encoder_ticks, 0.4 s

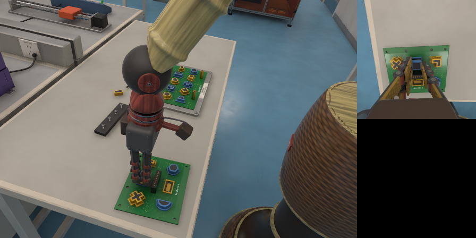R joints -35 31 32 85 0 32 21, 521 343 42, 0 0 -100, 25 -97 0, 21. Torso joints 261. Camera 335 660 531, 27 -71 -65, -90 -43 11
1650,2404,2407,3010,2046,2414,2286,21,261

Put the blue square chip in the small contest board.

1650,2418,2412,3003,2045,2402,2278,11,261
